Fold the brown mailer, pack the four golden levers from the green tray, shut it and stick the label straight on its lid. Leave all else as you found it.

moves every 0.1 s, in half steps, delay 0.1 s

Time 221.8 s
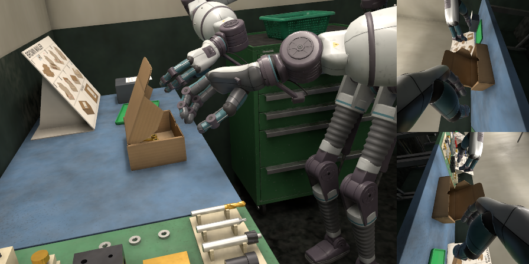C522 R475569514419558506474474407068t521514653i530602655m506602655e499519644 L492568432429559462562526426027t521466653i529419654m506418654e653525401

L499500502
hold
R497498501497502497500 L501496503503498499500t500499500i500501500m500501500
R484496502485510479500 L503474510522488489500t500496500i500505500m500505500
R471492503472518458500e506492524 L505450519542476480500
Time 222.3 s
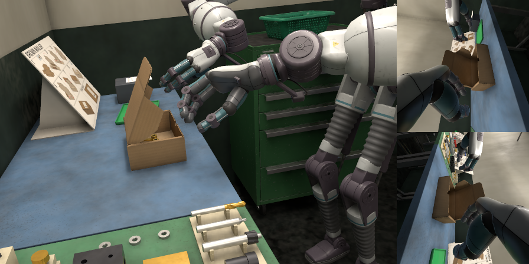C522 R475569514421561506472473408068t521514653i530602655m506602655e499519644 L492568433430560462563527427026t521466653i529419654m506418654e653525401

R463490507464522449500e507486531 L505434526553468476500t500496500i500505500m500505500
R461492506463522446500e510490534 L505438526554468472500t500496500i500505500m500505500
R463494507463522446500e510494534 L500440526554468472500i500505500m500505500
R460492508463522446500e512494535 L494442526553468476500t500497500i500505500m500505500
R461496506463522448500e513496533 L475442540543462479500t500496500i500505500m500505500
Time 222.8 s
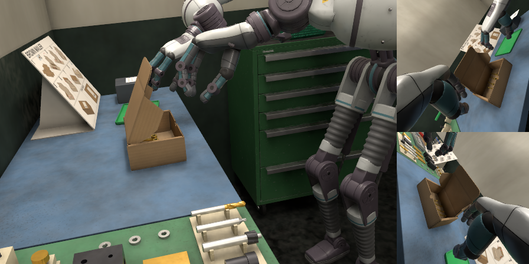C522 R467568514457590495440467427068t521514653i530602655m506602655e501517652 L494553440456588482586536465012t521460653i529427655m506427654e648521400

R460494508463522448500 L454432555534454479500t500496500i500505500m500505500
R461500510463522446500 L436434569525450480500t500496500i501505500m500505500
R461502512463524446500 L421440574518450481500t500496500i501505500m500505500
R461500510463524448500 L416446576513452484500t500496500
R463500507463522448500e511504522 L420454576510458485500t500496500i500502500
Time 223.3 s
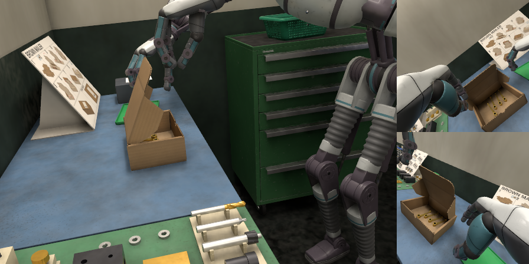C522 R459568515499595468414483452068t521514653i530602655m506602655e505517659 L481538456477597495597523512000t522454653i530434655m506434655e618528407

R466500504463522448500e509504516 L429472575506474491500t500496500
R470500501464524449500e509508510 L441490567499490497500t500496500
R466498493469524449500 L466500542t500497499i499503499m500502499
R456492480476524447500 L488498514t501490496i499508496m500504498
R446484452491526442500 Lt501487495i499510496m500505498
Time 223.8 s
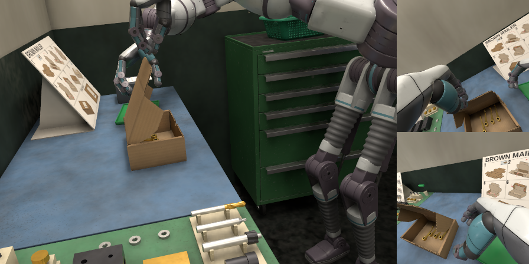C522 R451566514530572437405515472068t521514653i530602655m506602655e507519662 L467532472484599495594517528000t521451653i530435655m506436654e589528421

R439472426503526439500 Lt501495499i500504499m500501500
R438462408509524439500 Lt501499500i500502500m500499501
R440466407512522438500e451474353 Lt501500500
R446468409512522438500e461470346 Li500502499
R455478413511522442500e473472347
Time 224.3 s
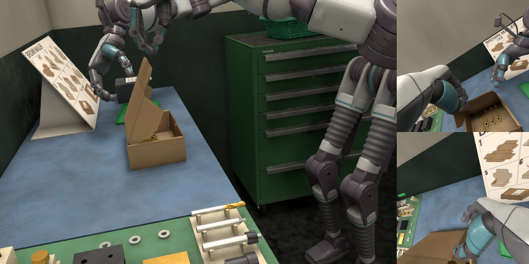C522 R436558493551550430426566493068t521514653i530602655m506602655e496517633 L467533471484599495594517528000t521451653i530436655m506437654e589528421

R483504420508516458500
R509538430508508475500
R526560441506504485500
R532564448504502489500
R535566451504500489500
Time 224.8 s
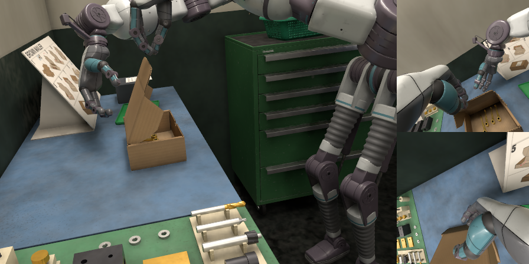C522 R436563474558537428449586504068t521514653i530602655m506602655e493516602 L467533471484598495594517528000t521451653i530436655m506437654e589528421

R536564454502500490500
R531546467
R524526484501502498500 Lt501497499i500503499
R512506498
R506502502
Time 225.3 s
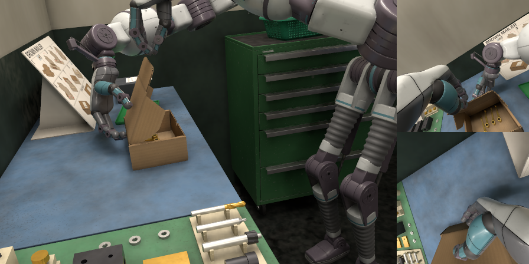C522 R443575465560534428455589505068t521514653i530602655m506602655e496523593 L467533471483598495594517528000t521451653i530436655m506437654e589528421

hold
hold
Rm499500499
hold
R498500499 L500500500t500498499i500502499
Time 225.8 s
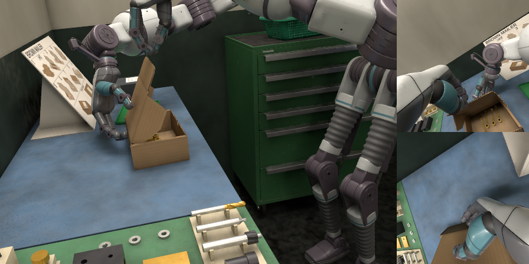C522 R444575465560535428455589505068t521514653i530602655m506602654e497523594 L467533471483598495594517528000t521451653i530436655m506437654e589528421

hold
R498498499m500500501
hold
Lt501498500
hold
L498504499501498498500
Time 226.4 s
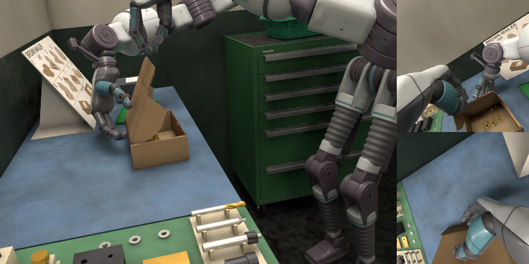C522 R443575465560535428455589505068t521514653i530602655m505602655e497523593 L467533471483598495594517528000t521451653i530436654m506437654e589528421

L496510499503496493500
L494514500503496493500
L494512500
L496512500501500498500
L496510499
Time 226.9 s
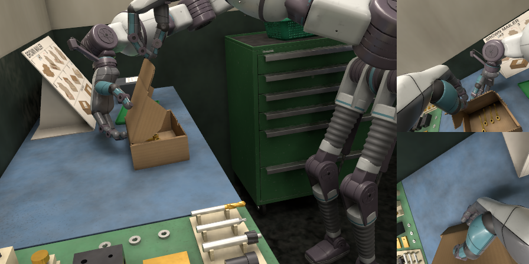C522 R443575465560535428455589505068t521514653i530602655m505602655e497523593 L466536471487599496594513530000t521451653i530436654m506437654e587529422

L496508499
hold
hold
hold
R499500497500498500500 L506504502
R500498496500496500500 L514508503
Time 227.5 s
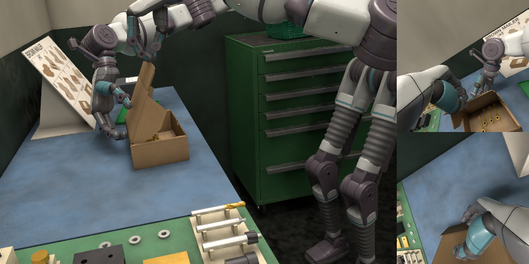C522 R443575465560535428455589505068t521514653i530602655m505602655e497523593 L465537471488599496594513530000t521451653i530436654m506437654e587529423

R501498496499496502500 L524516505i499504499m500501499
R503500499500498506500e496494511 L534522507
R504500501497500512500e496496526 L543530511499500502500t501495499i499506499e536516486
R506496502495500517500 L547536512497500507500m500502500e547520485
R509498504494500519500 L547544512496500511500
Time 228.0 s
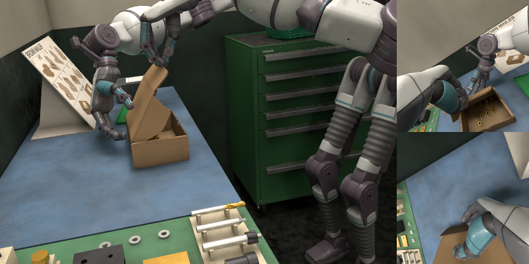C522 R444575465559537429449586503068t521514653i530602655m505602655e496522594 L473542473486599495594515530000t521451653i530437655m506437653e593532421

R512502503494500519500 L545550512497500514500
R506500500497500514500 L527530507498500510500
L510510502
hold
hold
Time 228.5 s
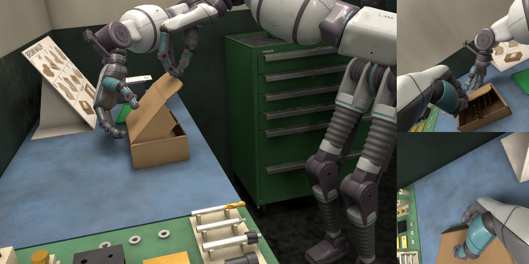C522 R445575465555542428439580500068t521514653i530602655m505602655e496523602 L480549475478597493593523530000t521451653i530437655m506438654e604538418

hold
hold
hold
L506504502494498515500
L510508502490498530500
R502502501 L516520504488498536500
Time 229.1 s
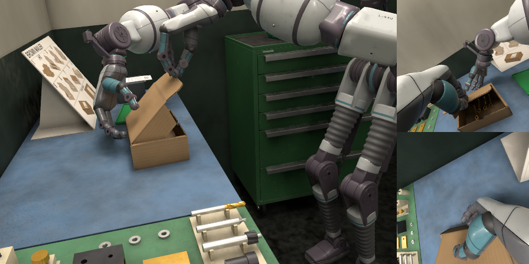C522 R445575465555542428440580500068t521514653i530602655m505602655e496523601 L480549475475596492592526530000t521451653i530437655m506438654e605539418

R504500501499500502500 L516526502488500536500t501493498i500505498m500501499
R502500501499500504500 L516534504487500538500e565544505
R500502500499500504500 L511540504487500538500e565546509
R503502499499498504500 L507542503488500536500
Rm500499499 L504542500488500534500
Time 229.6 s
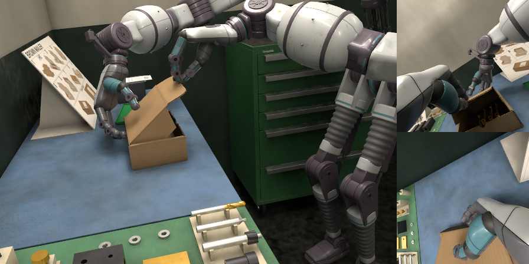C522 R445575466554543427438578500069t521514653i530602655m506603655e496524603 L483554476446582482578557525000t520451653i530438655m506438654e620550419

R504504500501500503500 L501546498490500530500t502494498
R504504500501500503500m499496499 L494548498491500529500m500502500
R504504500499500502500 L490546498491500527500
R504504500499500502500m498495500 L490544498492500525500e526536528
R504502500499500502500m498494500 L489538496494500521500
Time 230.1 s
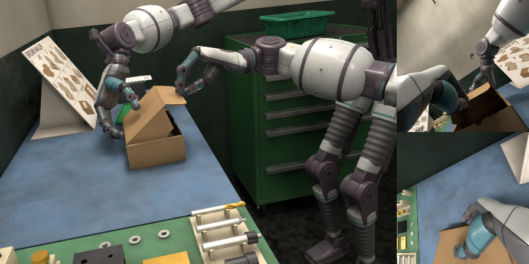C522 R446575466552544427434575499070t521514653i530602655m507605654e496524605 L483563476426563475560578519000t520451653i530440654m505438654e633562426

R506502500499500504500m498495500 L488534497495500517500i500501500m501499500
R506502500499500504500m498495500 L488530497i500501499
R506502500498500506500 L486528497t503493498
R506500500499500508500 L485524494i500502498m500500499
R507502499499500508500m499496499 L487524495t503491498i500502498m500501499
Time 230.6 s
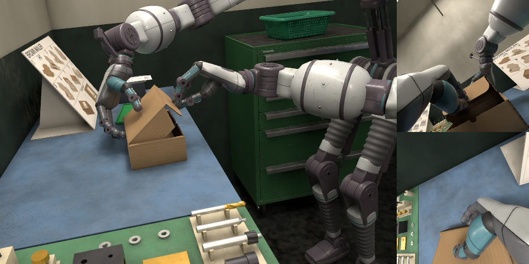C522 R446575466550546427430572498069t521514653i530602655m506603655e496525607 L480570475419553474550585517000t519451653i530439654m506438654e635567431

R507502499500502504500 L493516497t503490497i500502498
R504502500 Lt503489497i499503498
Lt503490497i499502498
Lt503489497i499503498
Lt503494498i500499499m499500500
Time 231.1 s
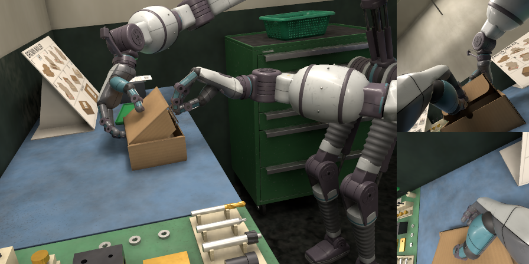C522 R447576466547548426427568498068t521514653i530602655m505602654e496525609 L479573475419553474550585517000t519451653i529440654m506438653e635568432

Lt503498499i501497500m500499500
Lt502498499i501496500
Li501496500
R503500499500500500500m500497500 Lt502496499i501497500
R506502500500502511500 L498504495501502496500i501496500
R509502499502506522500 L497504492501502492500i501496500
R512502498500508528500 L497506492503500488500t502497499i500496500
R514504497500508528500e499496523 L496508494503500486500i500496500
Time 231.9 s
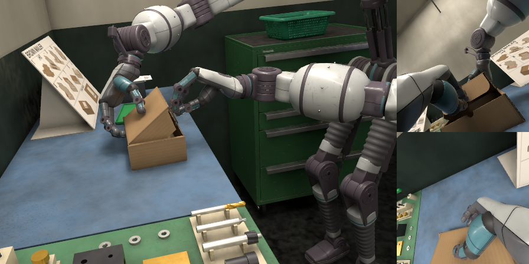C522 R448576466540553425420560500067t522514653i530602655m505600654e496524611 L479574474421556475553583517000t519452653i531440654m506437653e635567431

R515508500498506525500e501500520 L495512496505500487500i500496500
R514508497499504523500t496500500m501500500 L493512495505500487500i501495501
R513512494499504523500 L495512496503500486500t502496499i501494501
R513512494498506521500t494500500m500501500 L497510497503500488500i501493501
R510510496499504513500 Li501494501m500499501
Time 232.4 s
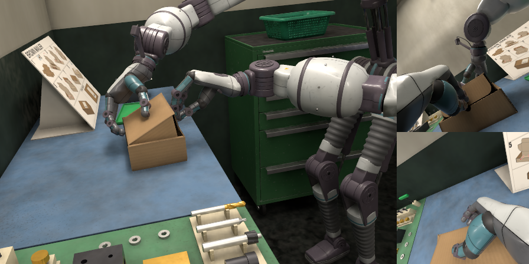C522 R449577466524558422409541504067t525514653i530602655m506601654e496525616 L479577474428565477563576519000t518453653i530442653m506438653e633564428

Rt493499500 Li501494501
Rt492498500 Lt501497499i501494501
R503510497t492498499 L494500498i501494501
Rt491497499 Li501493501
R506512496501500509500 L497502497500498500500i501493501
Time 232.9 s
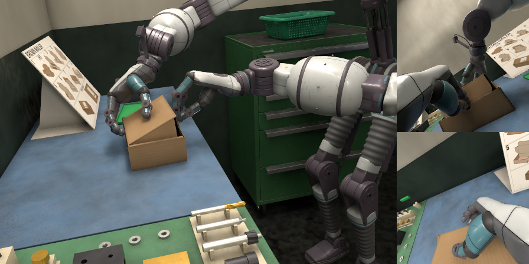C522 R450577466521558422408539504067t524515653i530602655m506602655e497526617 L479578474429567477564574520000t518454653i531442653m506439653e632564428

R507516492501502518500t491497499 L500504496i501493501
R509518493499502523500t491497499m500501500 L503506497500498500500i501493501e501500498
R509518493496502526500t491498500 L507502499i501494501e504498495
R508516497496502526500 L520498504i501494501e513498494
R507512499494502526500 L536492512i501494500e524498494
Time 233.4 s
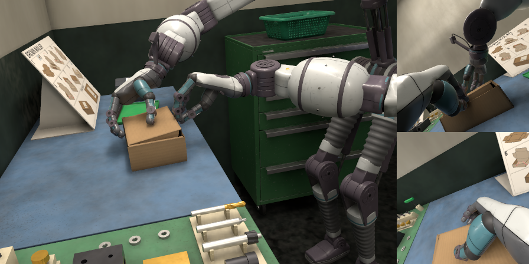C522 R451579465511560420403524505069t518513653i530602655m506603654e499531618 L481579474429567477564574521000t518453653i531440654m506437654e633564428

R508510501494500526500t497499500 L546484497502504494500i501495500e533474472
R510514502495500524500 L547474469505512483500e537436440
R506512500495500522500t498499500 L541464441507518473500t502488496i499505497m500503498e540396412
R505516498496500516500 L540460428508522469500t503479492i498513495m500507497e541370404
R503518497498502510500t496499499 L528468440508518475500t504477491i498515494m500508496
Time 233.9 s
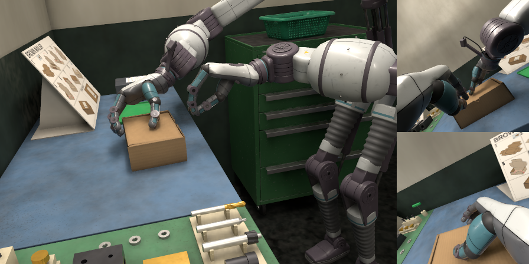C522 R452579465499557418400505504069t521513654i530602655m506603654e503539620 L492573468437576484574565516000t519449651i531437653m506437654e641552417

L515484469506510485500t503486495i499509497m500505498
R493510495502502494500 Lt502494498i499503499m500502499
R481498494506500479500t492499499e474456485 L497500497t501502500i499498500m500499500
R471478503507500477500e468438494 Lt501503501i499497501m500499501
R468458521506502485500t494502500e473442513 Lt501502500
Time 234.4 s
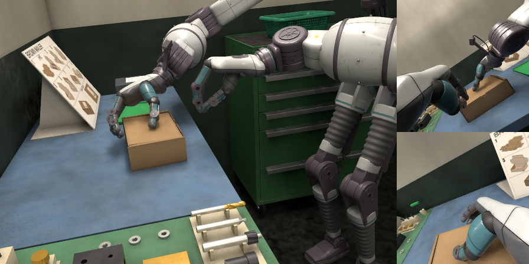C522 R450579465504558418401513504070t518512653i530602655m506603654e502538620 L496570462443582491581557513000t519449651i531437654m505437654e645538407

R479462526t502501501
Rt505501501 Lt501495499i500504499m500502499
R497496503 Lt502485495i499511496m501505497
Lt503477491i499516493m501507496
Lt502486495i499510496m501504498
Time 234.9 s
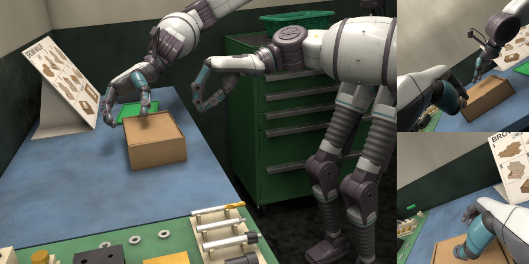C522 R446574469506559419402517506069t521513653i530602655m506603654e499530622 L496570462443582491581557513000t520448651i531437654m506438654e645538407

R500500500 Lt501494498i499504498m500502499
R501494507501500503500t500502500i500498500m500498500 L498500499499504497500t500499499i499501499m500499500
R500478526504500510500t500505500i500494500m500494500 L489494485499516487500t500510501i500490502m499491501
R500464543507502520500t500509500i500491500m500491500 L480488468499528476500t499530503i502472504m499476504e487432469
R510464549511502526500t500511500i500489500m500489500 L479484461500534472500t500537502i502462502m499461503e482426469
